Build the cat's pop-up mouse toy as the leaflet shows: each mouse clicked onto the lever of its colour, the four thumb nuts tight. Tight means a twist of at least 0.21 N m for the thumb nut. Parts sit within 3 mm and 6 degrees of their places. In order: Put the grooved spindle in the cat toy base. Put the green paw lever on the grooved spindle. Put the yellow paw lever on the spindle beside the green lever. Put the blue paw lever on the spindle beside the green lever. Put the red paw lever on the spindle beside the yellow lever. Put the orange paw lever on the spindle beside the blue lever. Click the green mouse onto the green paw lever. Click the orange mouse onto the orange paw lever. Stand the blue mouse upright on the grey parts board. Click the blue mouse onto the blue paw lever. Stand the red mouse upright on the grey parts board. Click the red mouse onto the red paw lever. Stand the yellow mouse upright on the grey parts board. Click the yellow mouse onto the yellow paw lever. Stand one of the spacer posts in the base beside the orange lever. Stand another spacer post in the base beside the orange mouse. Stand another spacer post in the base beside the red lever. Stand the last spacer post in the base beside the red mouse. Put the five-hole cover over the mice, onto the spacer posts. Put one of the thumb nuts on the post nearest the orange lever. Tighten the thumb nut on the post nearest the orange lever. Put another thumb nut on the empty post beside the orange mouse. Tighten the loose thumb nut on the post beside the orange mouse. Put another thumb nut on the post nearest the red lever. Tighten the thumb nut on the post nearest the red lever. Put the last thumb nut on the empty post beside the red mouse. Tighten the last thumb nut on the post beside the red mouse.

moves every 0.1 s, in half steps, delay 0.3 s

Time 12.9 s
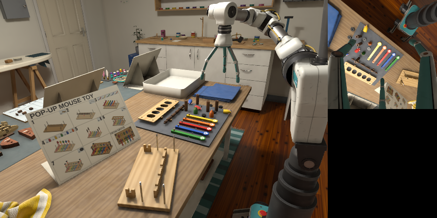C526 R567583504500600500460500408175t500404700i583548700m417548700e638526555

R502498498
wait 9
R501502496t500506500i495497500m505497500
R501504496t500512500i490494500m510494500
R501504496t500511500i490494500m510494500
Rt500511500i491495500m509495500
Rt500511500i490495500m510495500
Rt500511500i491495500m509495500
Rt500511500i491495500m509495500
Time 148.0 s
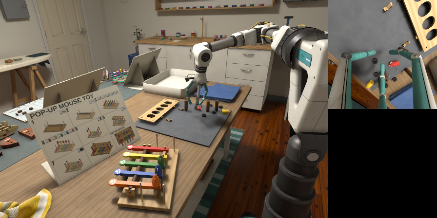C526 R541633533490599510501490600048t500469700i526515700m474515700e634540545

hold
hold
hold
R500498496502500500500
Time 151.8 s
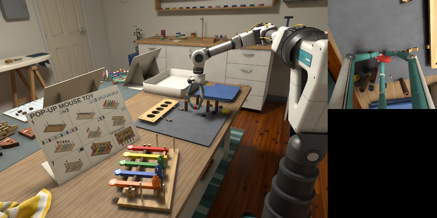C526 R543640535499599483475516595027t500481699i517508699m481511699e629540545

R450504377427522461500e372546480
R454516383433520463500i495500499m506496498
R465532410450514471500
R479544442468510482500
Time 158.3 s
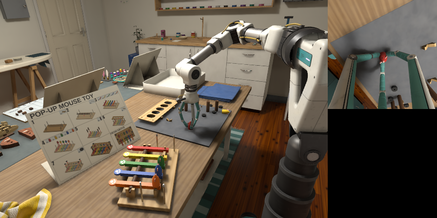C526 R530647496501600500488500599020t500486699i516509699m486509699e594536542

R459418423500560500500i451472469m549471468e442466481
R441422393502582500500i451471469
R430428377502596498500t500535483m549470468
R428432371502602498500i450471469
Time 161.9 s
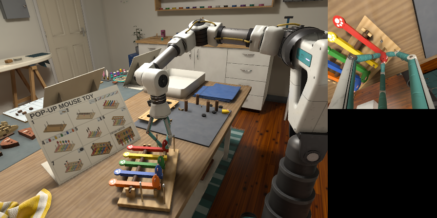C526 R495635437506600499600494504018t500488697i515510699m486509699e540531504

R502524498
Rt500537482i452471471m548471470
R502522500
R502520500t500528488i462477481m538477480
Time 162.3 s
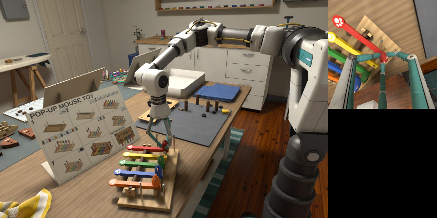C526 R495636437506600499600494504018t500488697i515510698m487510699e540531504

R502512500t500509497i486492495m514492495
R504502500t500498500i500501500m500500501
Rt500497501i501501500m499501500
Rt500497501i501501500m499502500
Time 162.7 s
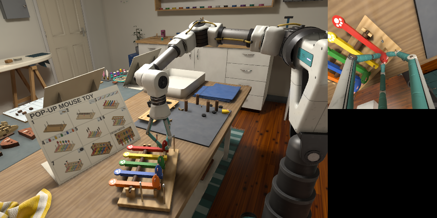C526 R494636437506600499600494503018t500489697i516510699m486510699e540532503

Rt500497500i501501500m499502499
R502496498t500492501i505502500m495504500
Rt500491501m494503500
Rt500493501
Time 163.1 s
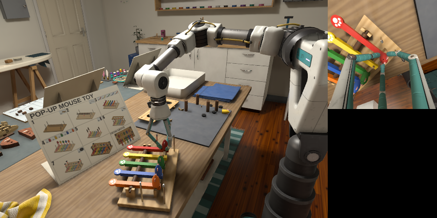C526 R495637437506600499600494504023t500486698i518512699m484510699e540532504

Rt500496501i501500500m498500500
R502494498
R502474498
R504446500500498500500
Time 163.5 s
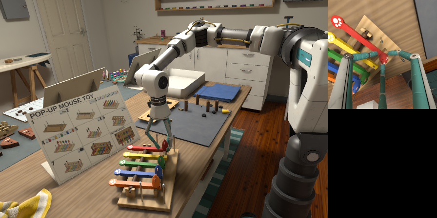C526 R495637437506600499600494504038t500476699i522514699m478513699e540532504

R516414514500490500500
R532398530500478502500t500496500i503501500m497501500
R561416559500460504500t500495500i504502500m496502500e565452571
R583450581498444504500
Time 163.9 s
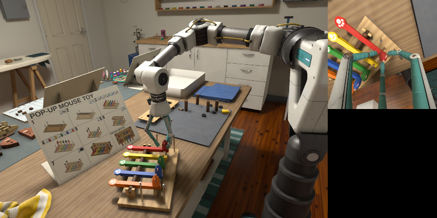C526 R495630437506600499600494505039t500475699i523513699m478513699e542528505

R599484599500432504500
R605506605500428506500
R607516607500426506500
R607518605502428506500
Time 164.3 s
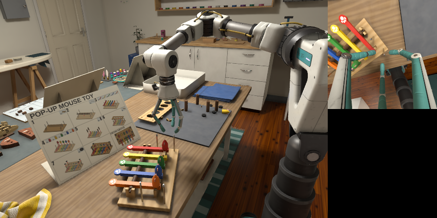C526 R504619447503600500596497527047t500470699i526515699m474515699e550522514

R607518605504428504500e645518582
R607518605504426504500e657520574
R607520605504426504500e673526566
R609518605506426504500
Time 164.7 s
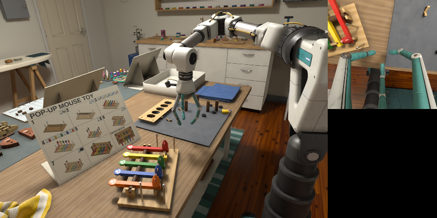C526 R524622468498600501573501568048t500470699i526515699m474515699e577525535

R609520603506426504500
R607520603508426504500
R607520603508426504500
R609520605508426504500
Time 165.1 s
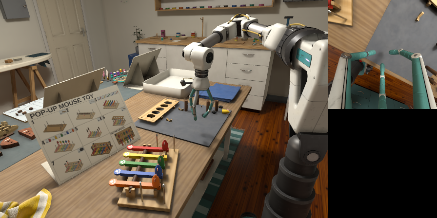C526 R541626486495600502539500592048t500470699i526515699m474515699e606530544

R607520605510426504500
R607520605510426504500
R607520605512426504500e697564413
R609520607512428502500e681554402
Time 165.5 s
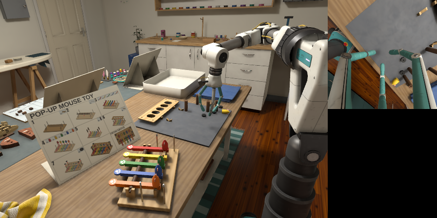C526 R556629502491600502503498600048t500470699i526515699m474515699e634540545

R609522605514428502500e655536398
R603524601514430502500e627518404
R583532581512442502500e591508425
R561534559508458502500
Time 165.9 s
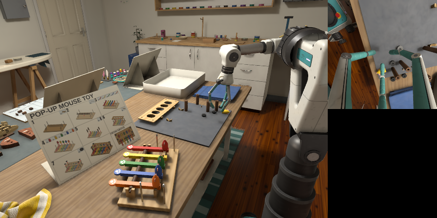C526 R574633520487599503462492592048t500470699i526515699m474515699e667551532

R534526534506476500500
hold
hold
hold
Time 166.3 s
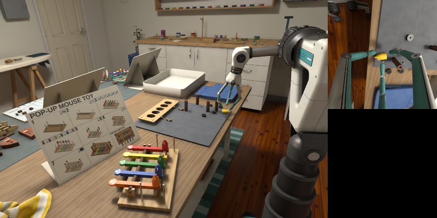C526 R587638533485599504436487576048t500470699i526515699m474515699e685554519

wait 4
R496498496
hold
hold
hold
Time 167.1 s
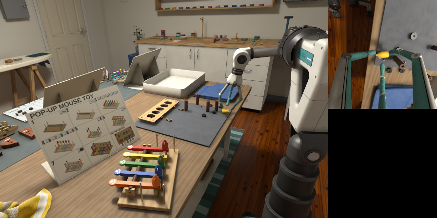C526 R588639534485599505434486574048t500470699i526515699m474515699e686553517

hold
R498514500
R498532500500498502500
R498544500e498508502
R500546500e496514500
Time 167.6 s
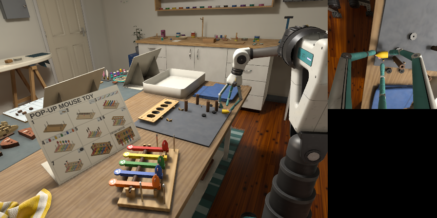C526 R587639534485599505434486574048t500470699i526515699m474515699e686553518

R500532498e496508502
Re498506500
hold
hold
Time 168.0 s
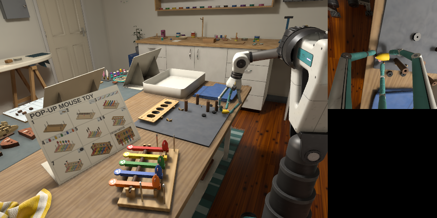C526 R587646534484599505433486573048t500470699i526515699m474515699e685554518

hold
hold
hold
R498498498502500498500t500502500i498499500m502499500
